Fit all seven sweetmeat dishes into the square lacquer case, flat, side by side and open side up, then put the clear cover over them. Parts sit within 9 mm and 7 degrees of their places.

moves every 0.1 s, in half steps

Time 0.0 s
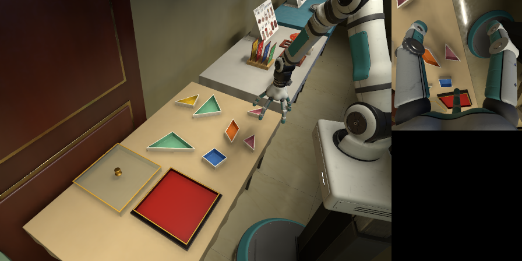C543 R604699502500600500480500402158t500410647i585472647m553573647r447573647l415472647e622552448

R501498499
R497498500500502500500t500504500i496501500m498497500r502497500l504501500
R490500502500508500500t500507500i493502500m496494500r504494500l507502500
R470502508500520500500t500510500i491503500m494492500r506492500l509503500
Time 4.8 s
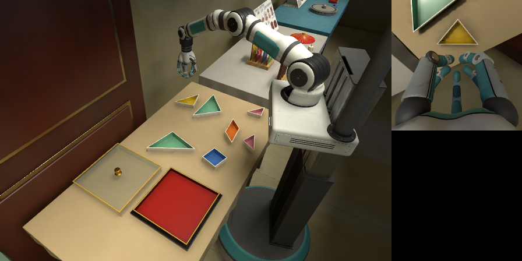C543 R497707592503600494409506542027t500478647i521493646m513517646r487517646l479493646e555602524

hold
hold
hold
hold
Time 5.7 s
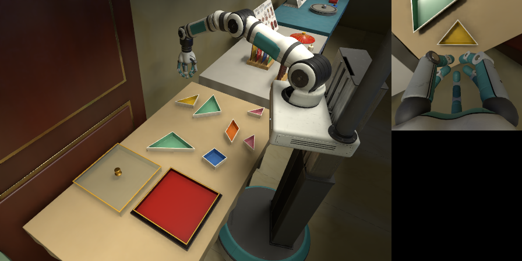C543 R497707592503600494409506542027t500478647i521493646m513517646r487517646l479493646e555603524

R501528499e500536500
R501540496e500546500
R501546496e499550501
R501552499e499554501
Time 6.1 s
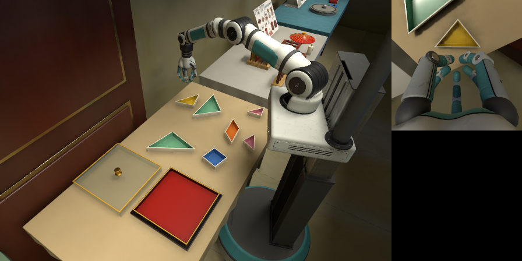C543 R497715591503600494409506542027t500478647i521493646m513517646r487517646l479493646e555612524

R501542499e499546501
R501536499e500540500
R503532497e500538500
R503536497e500542500
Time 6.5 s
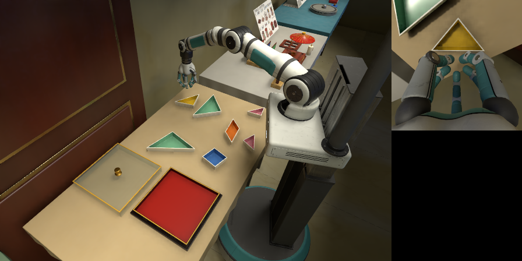C543 R497726591503600494409506542027t500478647i521493646m513517646r487517646l479493646e555622524

R501538499e500546500
R501540499e500546500
R501538499e500544500
R501536496e500542500
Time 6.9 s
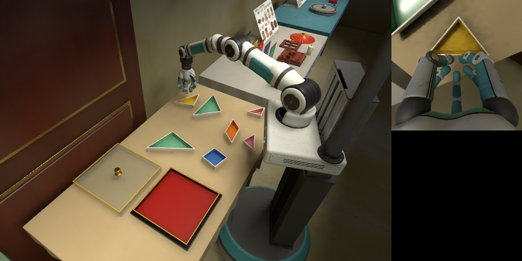C543 R497735592503600494409506542027t500478647i521493646m513517646r487517646l479493646e555631524

R501534496e499540499
R501524499e500534500
R501512499e501520499
hold
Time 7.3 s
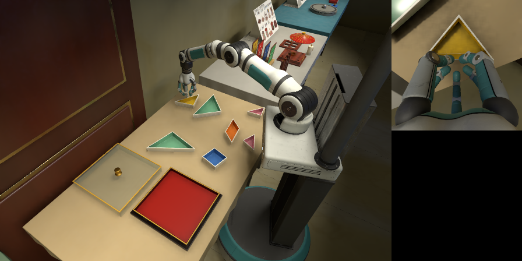C543 R497741592503600494409506542027t500478647i521493646m513517646r487517646l479493646e555638524

hold
hold
hold
hold
R499506496
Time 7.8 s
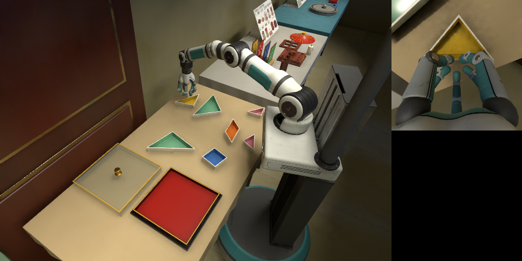C543 R497741592503600494409505542027t500478647i521493646m513517646r487517646l479493646e555638524

R496514496
R497520497
R501522499
R501520499
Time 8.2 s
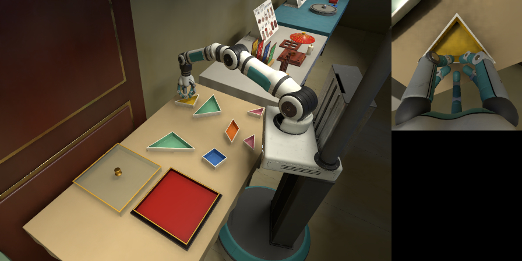C543 R496746591504600494409506542027t500478647i521493646m513517646r487517646l479493646e555641524

R501516499
R501512499
R501506499
R503502497
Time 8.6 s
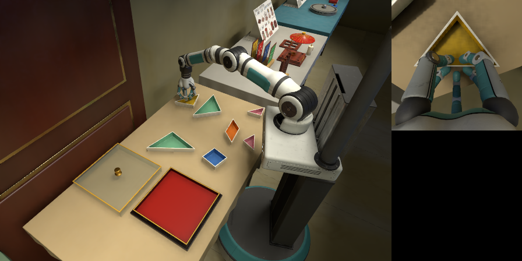C543 R496749591503600494409506542027t500478647i521493646m513517646r487517646l479493646e555644524

hold
hold
hold
Rt500503500i497501500m498498500r502498500l503501500
R500498497t500505500i496502500m497497500r503496500l504502500
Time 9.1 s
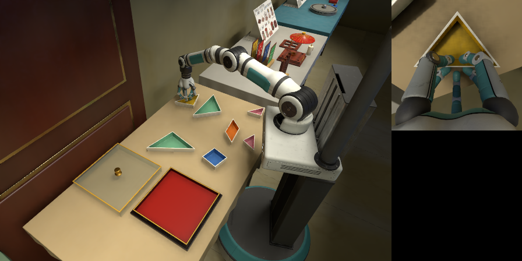C543 R496749591503600494409506542025t500480647i520493647m512517646r488517647l480493647e555644524

Rt500505500i496502500m497496500l505502500
Rt500505500i495502500m497496500r503496500l505502500
Rt500505500i495502500m497496500r503496500l505501500
Rt500500499i495502500m497496500r503496500l505502500
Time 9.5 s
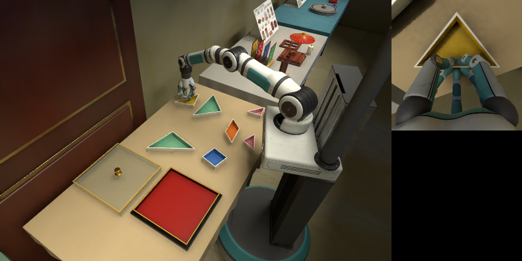C543 R496749591503600494409506542014t500485647i515495647m509513647r491512647l485496647e554644524

Rt500499500i497501500m497495500r503496500l505502500
Ri500500499m497495500r503496500l506501500
Rm497494499r503495500l507501499
Rm496493500r504494500l509502501
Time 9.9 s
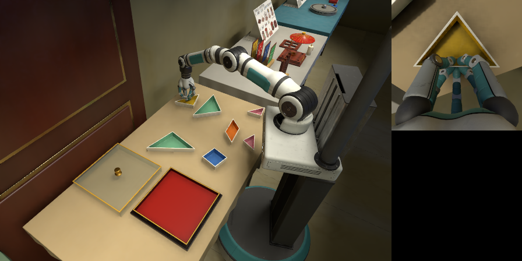C543 R496749591503600494409506542011t500483647i515494647m507510648r493509648l489496649e554644524

Rm495492501r505493501
Rt500508496i490504495m493491493r507491493l512504492
Rt500514492i481507488m487483483r512483483l520507482
Rt500518489i475509483m483479476r516479476l526510476
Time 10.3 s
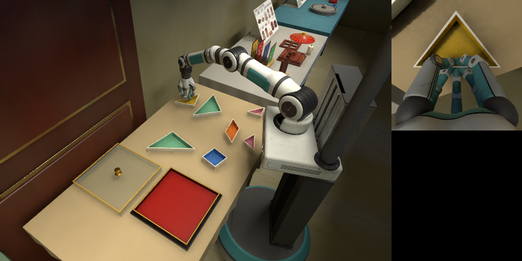C543 R496749591503600494409506542005t500486646i512494645m506507648r495506647l491497648e554644524

R501490499i478510485m484480479r515480480l525509479
R501478499t500516491m485480481
R503464494
R503450486500498500500
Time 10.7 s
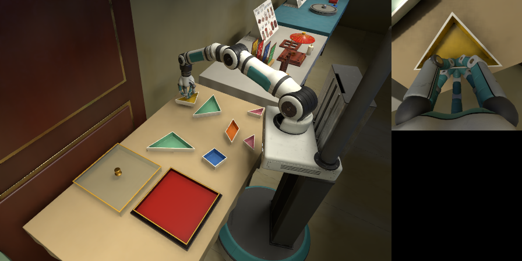C543 R496744591503600494409505542004t500487646i510493645m506506646r496507646l492498647e555640524

R505444466500494500500
R506446439500488500500i482513486
R510456412499484499500
R512474389499480499500
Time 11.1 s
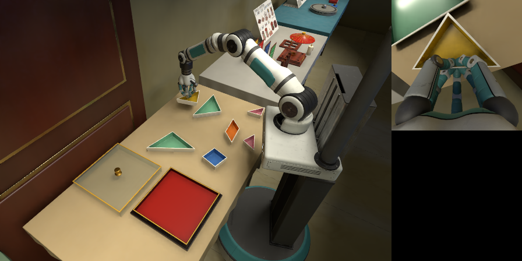C543 R497734575504600495405505532004t500487646i510493645m506506646r496507646l493498647e556621517

R512488378500476500500
R512494375497476500500
R515496375497476500500
R515496375499476499500
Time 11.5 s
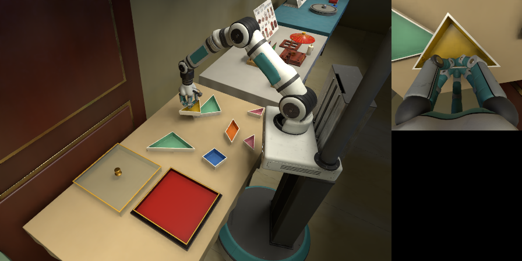C543 R500734548504600495401505514004t500487646i510493645m506506646r496507646l493498647e556604505

R512496375499476499500i482514486
R512498375499476499500
R513498377499476499500
R513498377499476499500
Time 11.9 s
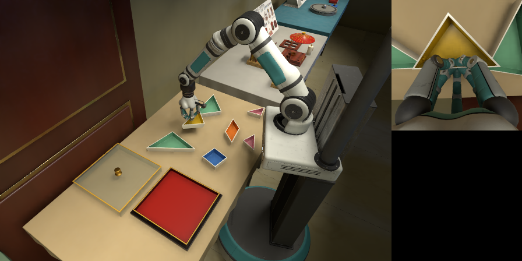C543 R502734520506600497400506495004t500487646i510493645m506506646r496507646l493498647e556595491

R513496377499476501500
R513496377499476501500i483515486
R515498378499476499500
R513498380499476499500
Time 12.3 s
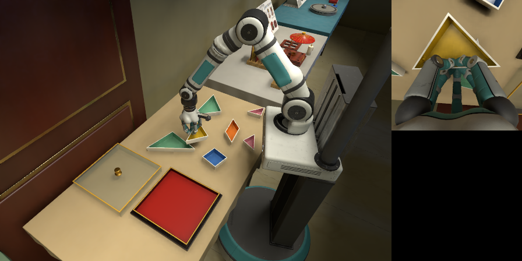C543 R505734493506600498403506476004t500487646i510493645m506506646r496507646l493498647e557588477

R512498378497474500500
R512498378497476500500
R513498377499476499500
R512496378500476500500t499516490i483516486
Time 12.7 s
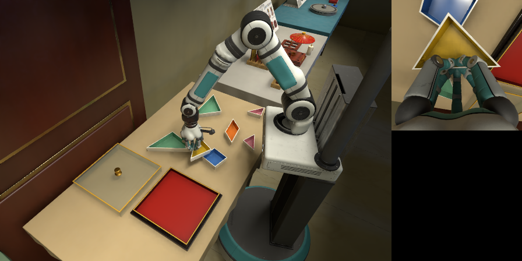C543 R508734465507600499409506458004t500487646i510493645m506506647r496507646l493498647e558585463

R513498380497476500500
R513498380497476500500
R512496378497476500500
R512496378497476500500
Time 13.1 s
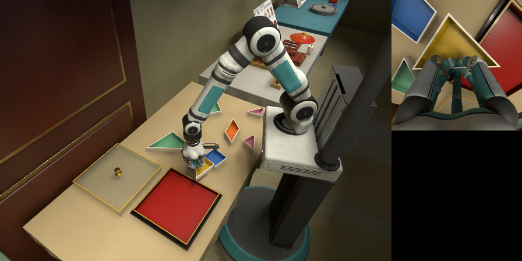C543 R511734437507600500419505442004t500487646i510493645m506506647r496507646l493498647e559584449

R510498380499476499500
R510500382499476499500
R509502395497478500500
R508502416497484500500t499515490i484517486l524507482
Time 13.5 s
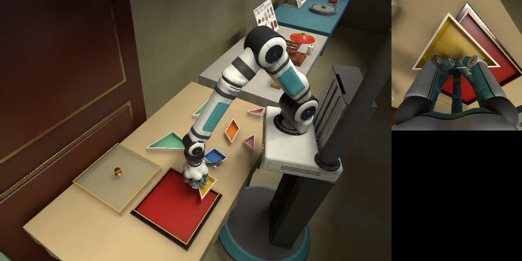C543 R513734413507600501430505429004t500487646i510493645m506506647r496507646l493498647e560586436

R505502443499490499500
R505502472500494500500
R501500490t499515491i484517487
R501498499
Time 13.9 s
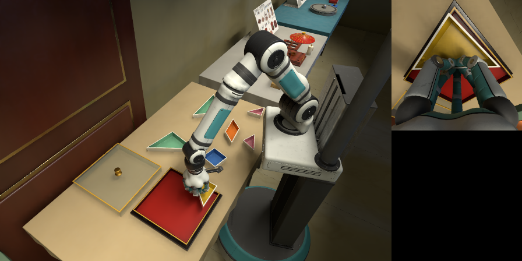C543 R513735407507600501433506426004t500487645i510494645m506506647r496507646l493498647e560588432

hold
R501498501499500499500
hold
hold
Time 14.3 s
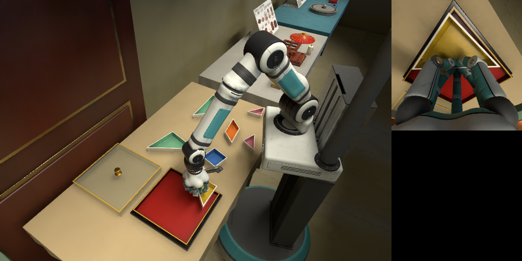C543 R513735407507600501433505426004t500487646i510494645m506507647r496507646l493498647e560588432

R504500499504502496500
R504504496508502491500t499514491
R503510494510502487500
R504514496508504489500
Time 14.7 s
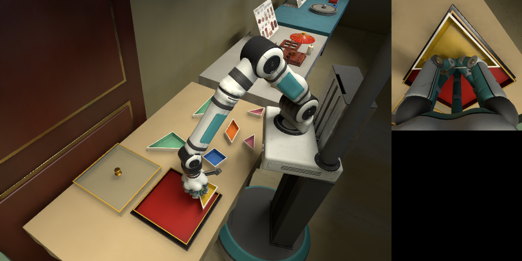C543 R514737406515599506432515428004t500487646i510494645m506507647r496507646l493498647e557591429

R506518500506502494500
R504522501
R501524501t499514491i485518487
R501522501t499514491
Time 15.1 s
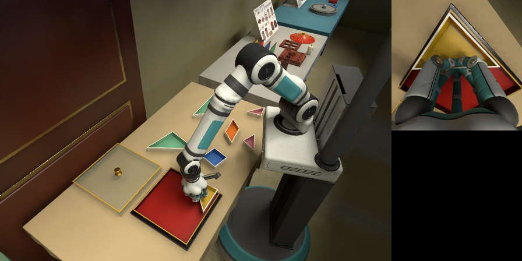C543 R514743406516598508432517428004t500487646i510494645m506507647r496507646l493498647e554595427

R504520501t499514492
R507518501t499514492
R506512503t499514492
R503506503t499514491
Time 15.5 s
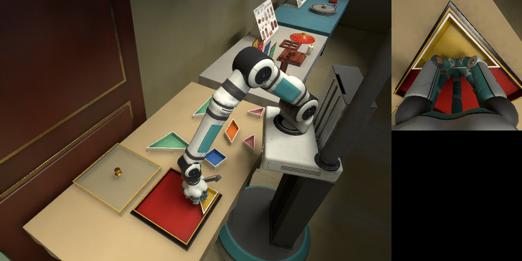C543 R515747406516598508432517428004t500487646i510494645m506507647r496507646l493498647e552598426

Rt499514491
Rt499514491
Rt499514492
Rt499513492
Rt499513492
Rt499513492
R503498503t499513492
Rt499513492
R503498503t498514492
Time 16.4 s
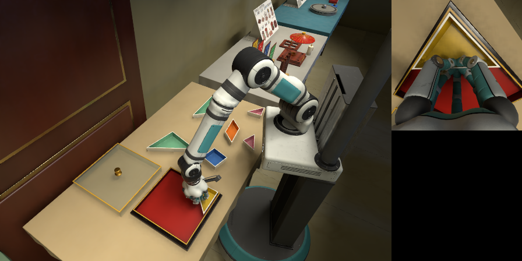C543 R515747406516598508432517428004t500487646i510494645m506507647r496507646l493498647e552598426

Rt498514491i486518487
Rt498513491
Rt498513491
Rt499507496i491507494m492489492r508489492l513504492
R501500501t500500501i499500500m499500500r500499500l501500500
Ri501500500m500501500r500501500l499500500
Rt500500499m500501500
Rt500500499i501501499m500500499r500499499l500500499
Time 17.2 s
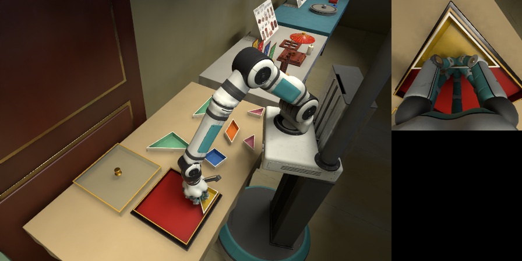C543 R515747406516598508432517428010t500484647i512492646m507509648r494510648l490498647e552598426

Rm500500499r500499499l500500499
R503494503t500496499i505500500m502503499r498502499l496498499
R503486503t500491499i510500500m506508499r494508499l490496499
R503476503t500490499i512500500r494507499l490496499
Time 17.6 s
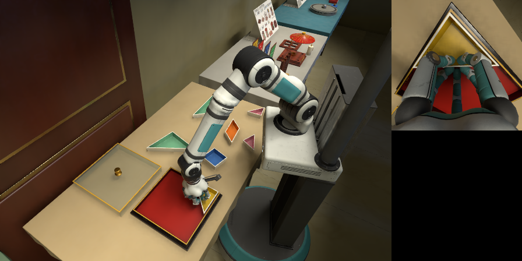C543 R515746406516598508432517428017t500480646i516492646m509512647r492512647l486496646e552598426

R503468503t500495501i506500501m504506500l491496500
R504468513500506500500t500500501i501501501l496498500
R509474531500512503500t500503501i498501501l499499501
R515484556500520506500t500503500
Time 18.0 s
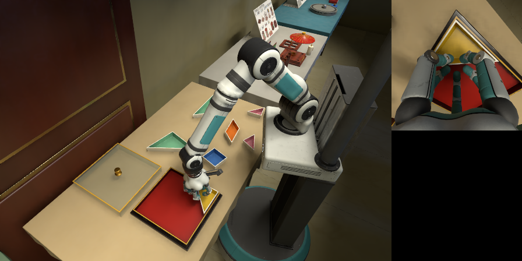C543 R516740411515599507427516433029t500477647i522493647m513517647r488518646l479493647e556593430

R521492584499530507500
R526496606500538508500
R529498617503542508500
R531498618504542510500
